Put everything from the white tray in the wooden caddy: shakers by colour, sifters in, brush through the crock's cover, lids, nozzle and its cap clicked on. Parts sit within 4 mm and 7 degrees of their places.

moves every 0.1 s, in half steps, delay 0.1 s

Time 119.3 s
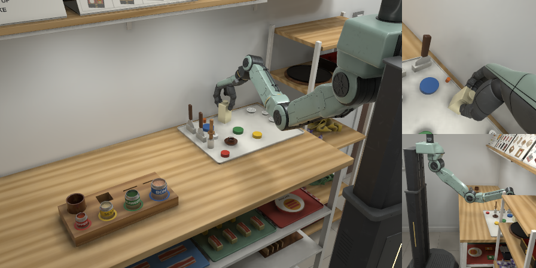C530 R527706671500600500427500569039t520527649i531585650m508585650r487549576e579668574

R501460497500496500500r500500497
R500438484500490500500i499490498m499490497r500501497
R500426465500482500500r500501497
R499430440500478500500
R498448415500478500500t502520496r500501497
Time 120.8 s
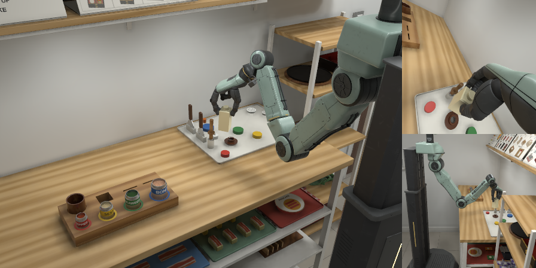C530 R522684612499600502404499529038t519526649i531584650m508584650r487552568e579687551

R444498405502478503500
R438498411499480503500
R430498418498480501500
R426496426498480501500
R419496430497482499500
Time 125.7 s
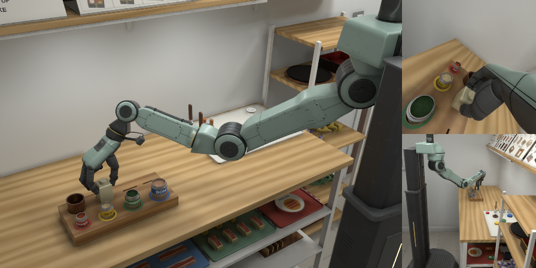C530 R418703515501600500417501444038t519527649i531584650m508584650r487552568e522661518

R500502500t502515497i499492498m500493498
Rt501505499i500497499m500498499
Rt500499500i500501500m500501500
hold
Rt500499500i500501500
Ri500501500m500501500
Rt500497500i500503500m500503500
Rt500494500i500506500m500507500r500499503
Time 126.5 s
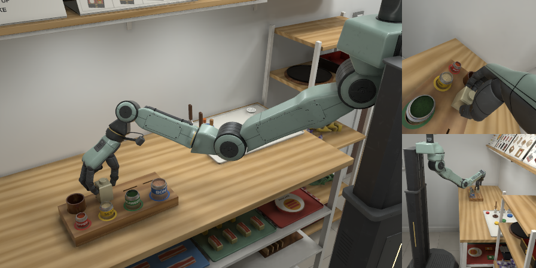C530 R418704515501600500417501444043t519524649i531586650m508586650r487552568e522661518

Rt500495500i500506500r500498507
Rr500497508
Ri500501500r500499506
Rr500499505
Rt500501500
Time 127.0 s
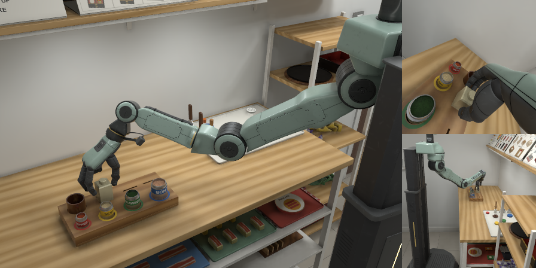C530 R418704515501600500417501444055t519519649i531593650m508593650r487549576e522661518

hold
hold
R500498500
R500494500
R503478501500502500500
R504460502500506500500
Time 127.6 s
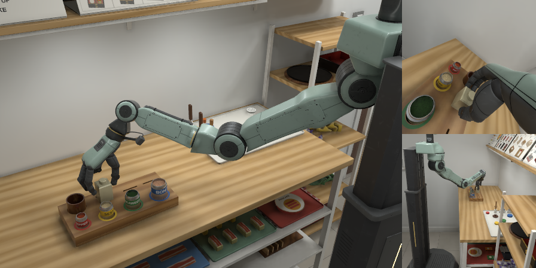C530 R418703515501600500417501444054t519520649i531593650m508593650r487548579e522661518

R513442511500512500500
R529430522500518500500
R551442539500524500500
R568462553499524498500
R578480561499524498500
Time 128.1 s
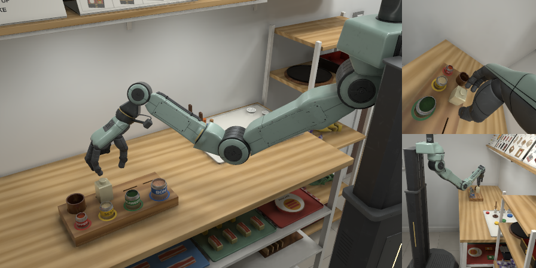C530 R426687522500600500409500458054t519520649i531593650m508593650r487548579e526666519

R583494565501522497500
R585506566501520497500
R586510567501520497500
R586512567501520497500
R584512567499518498500
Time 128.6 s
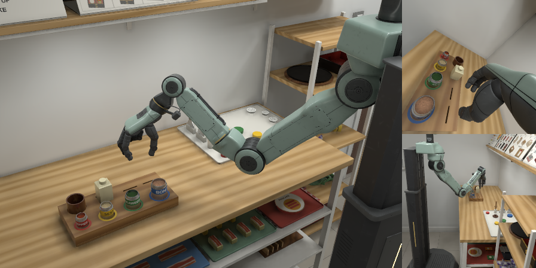C530 R449686540499600500402499478054t519520649i531593650m508593650r487548579e541679524

R586512567499518498500
R586512567500520496500
R584512567500520496500
R584510567501520497500
R585510566501520497500
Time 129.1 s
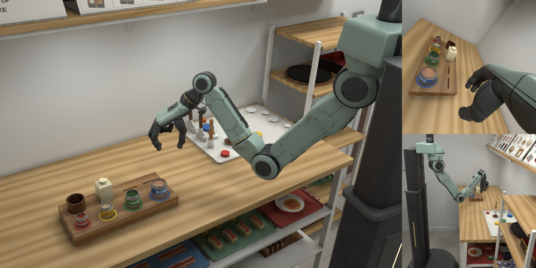C530 R472689558500600499400500497054t519520649i531593650m508593650r487548579e556688529

R585512566501518497500
R586512567501518497500
R586512567500520500500
R585510566500520500500
R584510567501520497500
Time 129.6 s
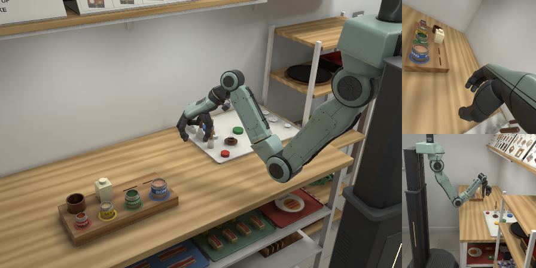C530 R496692577499600499401499516054t519520649i531593650m508593650r487548579e570693532

R584512567501520497500
R583510565501518497500
R585510566501518497500
R585510566502520499500
R583510565502520499500
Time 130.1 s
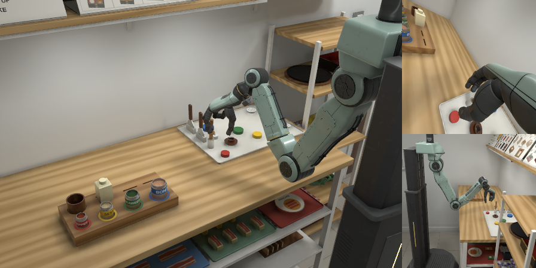C530 R519694595500600500406500533054t519520649i531593650m508593650r487548579e581695535

R584510567501520497500
R584510567501520497500
R583510565502520499500
R584508564500520500500
R584508564500520500500
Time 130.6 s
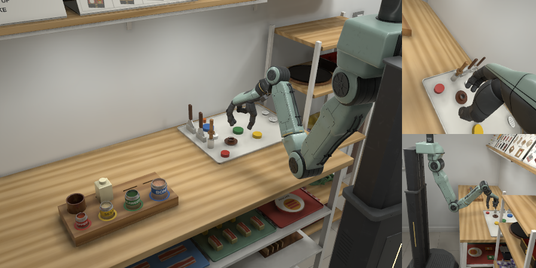C530 R543697613499600500414500551054t519520649i531593650m508593650r487548579e590696539

R583510565502520499500
R583510565501518497500
R584508567501518497500
R584508567502520499500
R582510563502520499500
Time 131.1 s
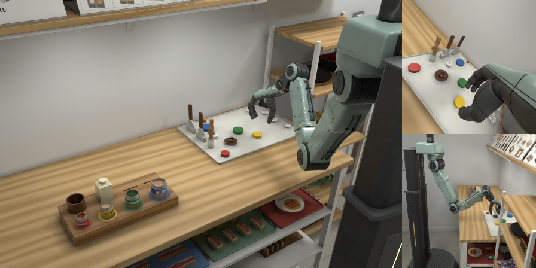C530 R566700632499600499425500566054t519520649i531593650m508593650r487548579e598693546

R583508565502520499500
R583510565502520499500
R582512563502520499500
R579514563503520498500
R573518557503520498500
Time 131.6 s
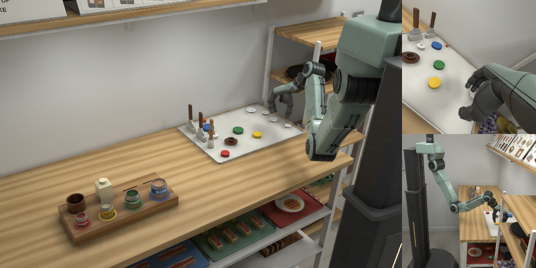C530 R589703650499600499439500579054t519520649i531593650m508593650r487548579e607689554

R553526543502516499500
R531534526502510499500
R513534511502506499500
R502530503
R497518499
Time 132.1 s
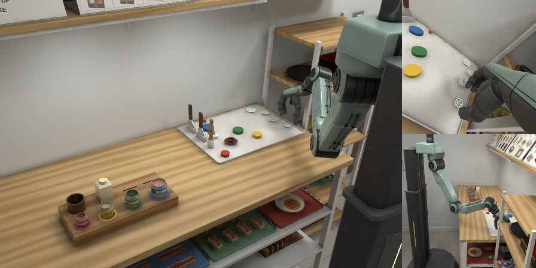C530 R600711659499600500448500585054t519520649i531593650m508593650r487548579e611687557

R499508498
R500504500
hold
hold
hold
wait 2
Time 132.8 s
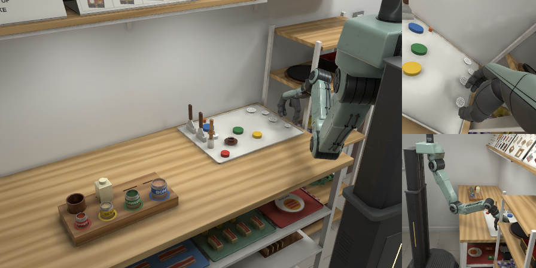C530 R600713659500600500448499585054t519520649i531593650m508593650r487548579e611687556

R497500499
hold
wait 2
R500514500t500503500i500496500m500497500
R500528500i500498500m500499500
R500534500t501514498i499493499m500494499r500501498
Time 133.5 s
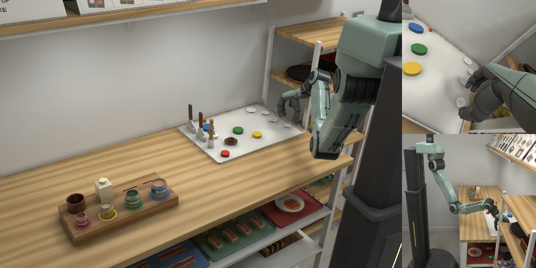C530 R600714659500600500448499585052t519520649i531592650m508592650r487548579e610688555

R500534500t500502500i500498500m500498500r500500501
R500530500t500505499i500496499m500496499r499500500
R499522498t499495501i500501501m500500501r500500501
Ri500501500
R500502500
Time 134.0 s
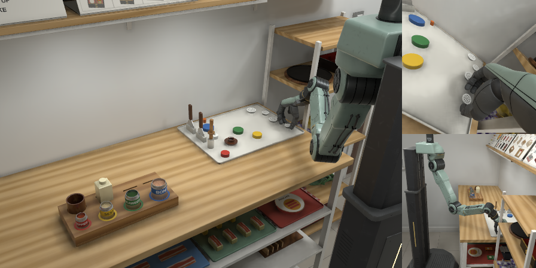C530 R599722659500600500448500585040t520528648i531587650m508588649r486548579e610689553

hold
Rt500498500
Rt500501500i500499500m500497500
Rt500505500i500496500m500494500
hold
Rt500505500i500496500m500494500
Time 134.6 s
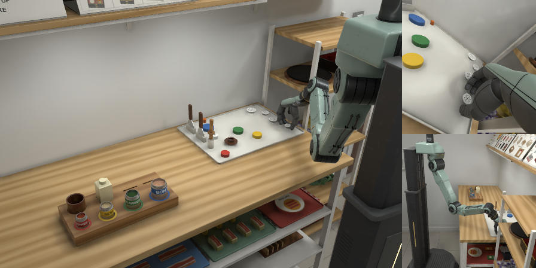C530 R600722659500600500448500585038t520527649i531585650m508584650r487549579e610689553

Rt500505500i500496501m500494500
Rt500505500i500496501m500494500
Rt500505500i500495500m500494500
Rt500506500i500493500m500494500
Rt500501499i500493499m500499499
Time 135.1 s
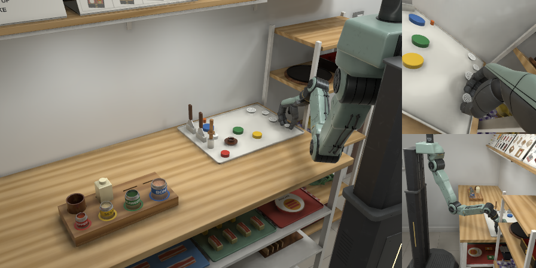C530 R600722658500600500448500585026t520532649i531579650m508576651r487549579e610689553

Ri500493499
Rt500503499i500499499m500498499
Rt500507499i500499499m500496499r500500499
R499498498r500500497
R495484496r500500496
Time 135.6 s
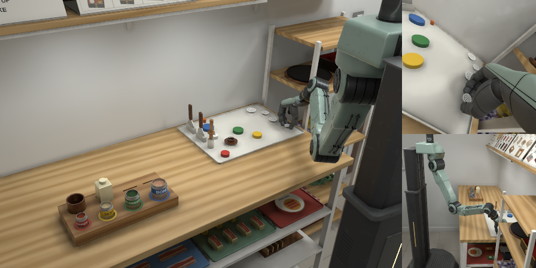C530 R600722658500600500448500585023t520532649i531574650m508575650r487549579e610689553

R488466491502496499500i499498500
R467462471502492499500r500501497
R445468451500490500500
R430476437498488501500
R423482432498488501500
